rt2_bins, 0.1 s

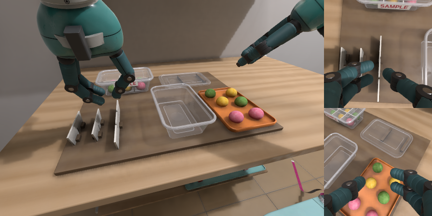R 452 -292 143, 52 36 -78, 57 -82 1, 37, tips 0 -27 146, 12 26 147, -12 26 147. L 436 24 103, 33 -1 -94, -2 -100 0, 13, tips 0 16 146, 12 -14 147, -12 -14 147. Base. Head -14 36. Camera 192 -22 232, 78 -20 -59, -25 -97 0

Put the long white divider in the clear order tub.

0 128 128 128 128 128 128 181 128 128 128 128 128 128 128 128 128 128 128 121 129 128 128 229 128 128 128 128 128 128 128 128 128 128 128 128 128 128
